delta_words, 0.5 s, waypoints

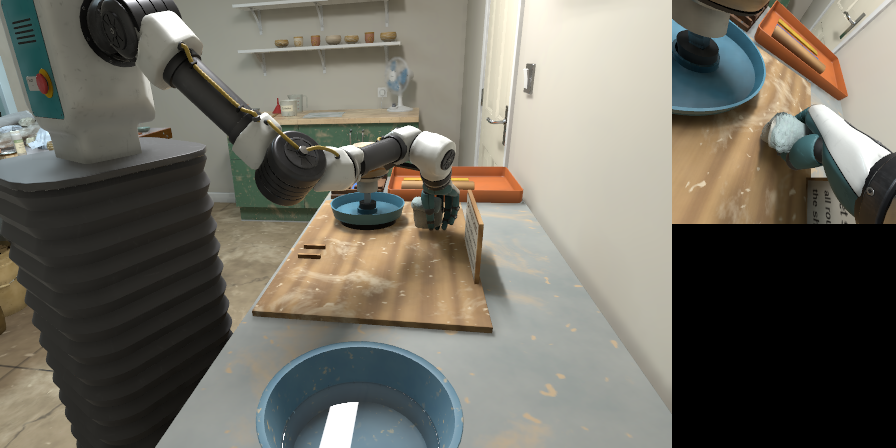R 213 379 945, 0 100 0, 38 1 92, 0, tips 17 46 122, 22 59 125, 4 55 125, -13 52 122, -28 54 109. Base. Camera 412, -2 36 93, 100 5 0

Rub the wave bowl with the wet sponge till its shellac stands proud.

R left 1 tipaway 0 open 96t495418485i498570483m500565492r500565493l499563483 B500500500
